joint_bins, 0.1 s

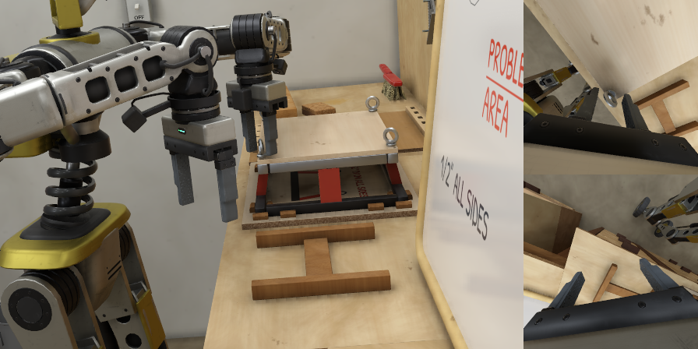R joints 96 72 -84 120 97 -100 -1, 360 -301 163, 0 0 -100, -77 64 0, 99. L joints 87 32 -79 120 93 -99 -36, 344 81 139, 0 0 -100, 83 -55 0, 43. Torso joints 476. Base. Camera 694 -1250 492, -25 93 -28, 97 23 -10

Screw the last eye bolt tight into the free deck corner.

128 128 128 128 128 128 128 229 128 128 128 128 128 128 171 99 128 128 128 128
